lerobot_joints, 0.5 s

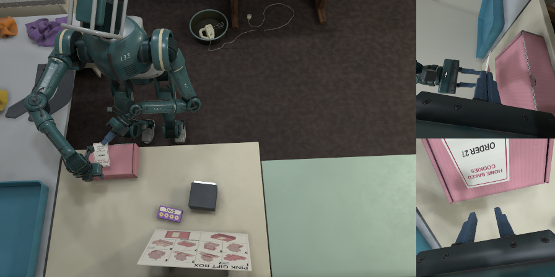R joints 98 13 -106 59 104 -81 38, 584 -81 134, 1 1 -100, -10 99 1, 36. L joints 21 19 -55 127 -7 -51 123, 427 -64 153, 75 -62 -22, -16 15 -98, 0. Torso joints 366. Base. Camera 929 513 1512, -36 -7 -93, -4 100 -5
{"right_j1.pos": 98.0, "right_j2.pos": 12.6, "right_j3.pos": -105.8, "right_j4.pos": 58.8, "right_j5.pos": 104.3, "right_j6.pos": -81.3, "right_j7.pos": 38.3, "right_grip.pos": 32, "left_j1.pos": 20.6, "left_j2.pos": 18.8, "left_j3.pos": -55.1, "left_j4.pos": 126.8, "left_j5.pos": -6.8, "left_j6.pos": -51.3, "left_j7.pos": 123.4, "left_grip.pos": 0, "t1.pos": 365.7, "forward.pos": 0.0, "left.pos": 0.0, "turn_left.pos": 0.0}

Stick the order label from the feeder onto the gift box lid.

{"right_j1.pos": 98.9, "right_j2.pos": 17.4, "right_j3.pos": -106.0, "right_j4.pos": 73.1, "right_j5.pos": 102.2, "right_j6.pos": -79.0, "right_j7.pos": 47.6, "right_grip.pos": 32, "left_j1.pos": 15.0, "left_j2.pos": 20.5, "left_j3.pos": -54.4, "left_j4.pos": 121.8, "left_j5.pos": -10.9, "left_j6.pos": -41.8, "left_j7.pos": 124.2, "left_grip.pos": 0, "t1.pos": 365.6, "forward.pos": 0.1, "left.pos": 0.0, "turn_left.pos": 0.0}
